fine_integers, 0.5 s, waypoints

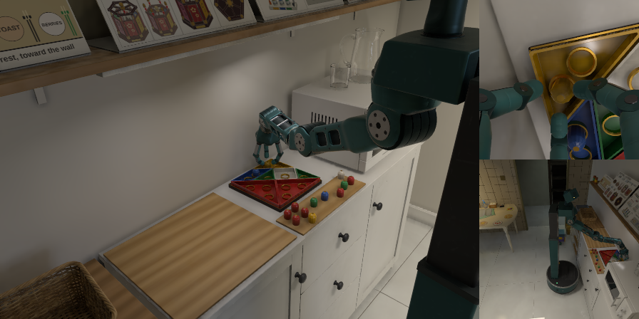R 713 -192 852, 12 -8 -99, -82 55 -14, 35, tips 0 -27 152, 22 13 153, -22 13 152. Base. Camera -306 685 1568, 71 -52 -47, -60 -80 -4
71317,-19206,85162,-14401,27099,-1979,3538,0,-2731,15245,2171,1254,15275,-2217,1280,15227,0,0,0

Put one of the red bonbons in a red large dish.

55451,-11257,87632,-13919,27752,-1081,3420,0,-2583,15207,2170,1237,15273,-2260,1231,15223,3,-1,0
